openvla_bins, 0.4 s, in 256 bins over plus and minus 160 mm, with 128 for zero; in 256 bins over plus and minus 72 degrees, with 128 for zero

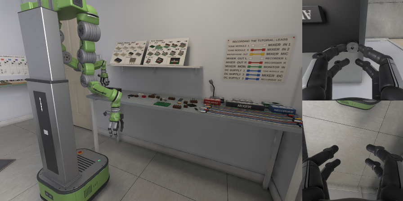R -237 216 959, -2 97 24, 23 -23 94, 60, tips 18 -38 147, 18 38 147, -18 38 147, -18 -38 147. L -553 -186 1682, 1 95 30, -87 -14 47, 22, tips 19 18 147, 18 -19 147, -18 -14 145, -18 14 145. Base. Camera 1107, 2 -97 -24

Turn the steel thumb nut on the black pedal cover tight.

128 128 128 128 128 128 121 128 128 128 128 128 128 128 128 128 128 128 128 135 131 117 126 215 149 11 128 121 125 128 138 124 128 138 125 128 118 125 128 128 128
